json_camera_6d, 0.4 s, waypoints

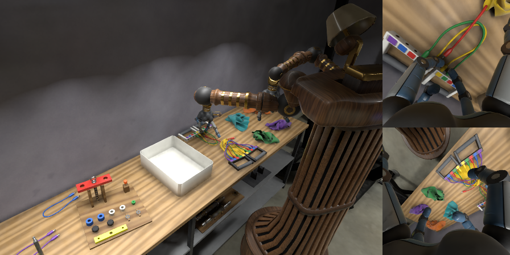R 495 -87 1697, -4 84 55, -70 -42 58, 163, tips 0 -148 155, 80 0 179, 0 34 132, -80 0 179. L 103 19 2016, -6 84 54, 70 42 -58, 163, tips 0 148 155, 20 0 179, 0 -34 132, -20 0 179. Base. Camera 1170, 5 -84 -54
{"right": {"position": [0.495, -0.087, 1.697], "rotation": [-0.714, 0.357, -0.602, -0.699, -0.415, 0.582], "gripper": 0.163, "thumb": [0.000, -0.148, 0.155], "index": [0.080, 0.000, 0.179], "middle": [0.000, 0.034, 0.132], "ring": [-0.080, 0.000, 0.179]}, "left": {"position": [0.103, 0.019, 2.016], "rotation": [0.711, -0.347, 0.611, 0.700, 0.420, -0.577], "gripper": 0.163, "thumb": [0.000, 0.148, 0.155], "index": [0.020, 0.000, 0.179], "middle": [0.000, -0.034, 0.132], "ring": [-0.020, 0.000, 0.179]}, "base": [0.000, 0.000, 0.000]}

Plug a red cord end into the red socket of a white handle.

{"right": {"position": [0.453, 0.046, 1.756], "rotation": [-0.712, 0.350, -0.609, -0.700, -0.418, 0.578], "gripper": 0.163, "thumb": [0.000, -0.148, 0.155], "index": [0.079, 0.000, 0.179], "middle": [0.000, 0.035, 0.132], "ring": [-0.080, 0.000, 0.179]}, "left": {"position": [0.103, 0.019, 2.016], "rotation": [0.711, -0.348, 0.611, 0.701, 0.419, -0.576], "gripper": 0.163, "thumb": [0.000, 0.148, 0.155], "index": [0.020, 0.000, 0.179], "middle": [0.000, -0.034, 0.133], "ring": [-0.020, 0.000, 0.179]}, "base": [0.000, 0.000, 0.000]}
